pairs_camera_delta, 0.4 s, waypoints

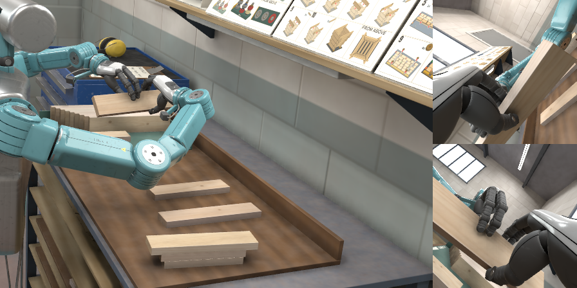R -195 -128 1920, -55 35 76, -31 -93 21, 52, tips 15 12 124, 21 79 125, 4 80 125. L -241 -133 1896, 56 83 2, -54 35 77, 14, tips 15 -30 124, 21 -58 125, 5 -59 125. Base. Camera 696, 10 -95 -31

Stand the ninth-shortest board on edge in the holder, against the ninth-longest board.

R: position x=+7 y=-2 z=-9 rotation rx=-0.1 ry=+0.0 rz=+0.1 grip=+6 thumb thumb_x=-1 thumb_y=-3 thumb_z=+0 index index_x=+0 index_y=+2 index_z=+0 middle middle_x=+0 middle_y=+4 middle_z=+0 | L: position x=+0 y=+0 z=+0 grip=-14 thumb thumb_x=+1 thumb_y=-17 thumb_z=-5 index index_x=-1 index_y=+10 index_z=-4 middle middle_x=+0 middle_y=+5 middle_z=-2 | base forward=+0 left=+0 turn_left=+0.0
